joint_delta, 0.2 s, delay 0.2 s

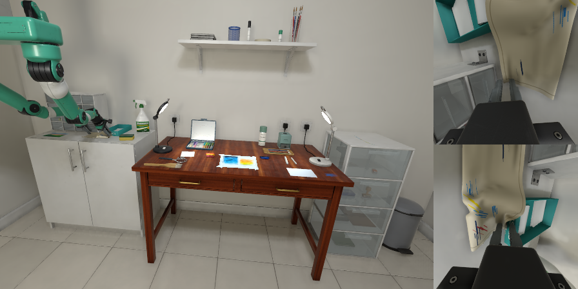R joints -16 33 59 -14 -52 -69, 576 -80 76, 67 0 -74, 74 0 67, 15. L joints -14 41 45 -12 -48 -72, 600 91 75, 64 -1 -76, -76 1 -64, 15. Torso joints 271. Base. Camera -878 -999 517, 95 7 -31, 8 -100 4

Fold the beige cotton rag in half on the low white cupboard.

R497471549487515508500 L498482545496492501500 B500500500
